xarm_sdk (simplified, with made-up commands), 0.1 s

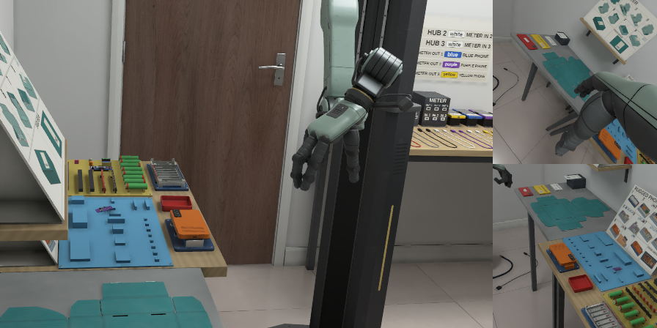R 403 439 268, 0 0 -100, 100 0 0, 115, tips 19 -13 147, 30 125 149, 8 126 150, -14 48 93. Camera 1319 1511 705, -53 -80 -29, -85 53 9
arm.set_servo_cartesian([402.7, 439.2, 267.9, -180.0, 0.0, 90.0])
arm.set_gripper_position(850)
arm.move_thumb(19.4, -13.0, 147.5)
arm.move_index(30.2, 125.0, 149.2)
arm.move_middle(7.7, 125.7, 149.9)
arm.move_ring(-13.9, 48.1, 93.0)

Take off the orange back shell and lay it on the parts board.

arm.set_servo_cartesian([402.8, 439.2, 268.0, -180.0, 0.0, 90.0])
arm.move_thumb(19.3, -12.8, 147.6)
arm.move_index(30.3, 125.1, 149.1)
arm.move_ring(-13.9, 48.0, 80.0)
